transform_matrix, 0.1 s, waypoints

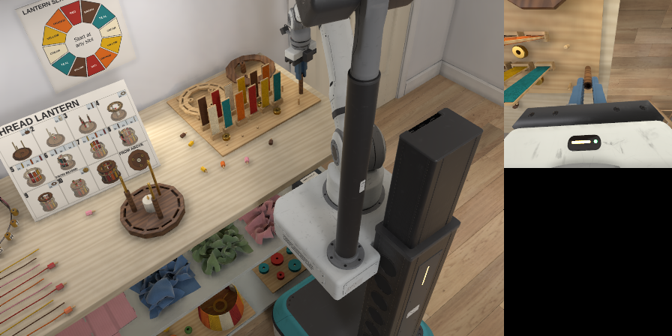R 598 -242 92, 0 0 -100, 13 -99 0, 14. Base. Camera -519 619 1092, 61 -33 -72, -56 -83 -9
matrix: 0.992 0.129 0.000 0.598 0.129 -0.992 0.000 -0.242 0.000 0.000 -1.000 0.092; gripper: 0.014
base: 0.000 0.000 0.000

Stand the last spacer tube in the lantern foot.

matrix: 0.992 0.128 0.000 0.598 0.128 -0.992 0.003 -0.242 0.001 -0.003 -1.000 0.102; gripper: 0.000
base: 0.000 0.000 -0.001
